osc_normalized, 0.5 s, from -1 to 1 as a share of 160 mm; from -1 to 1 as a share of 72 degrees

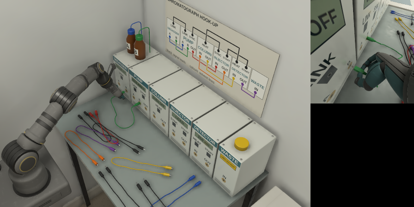R 632 221 51, 49 36 -79, 1 -91 -41, 3, tips 15 27 90, 15 48 92, 5 38 53. Base. Camera 21 -898 1163, 44 59 -68, 79 -61 -1

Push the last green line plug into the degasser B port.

[0.031, 0.001, -0.003, 0.000, 0.000, 0.000, 1.00, 0.000, 0.000, 0.000, 0.000, 0.000, 0.000, 0.000, 0.000, 0.000, 0.000, 0.000, 0.000]
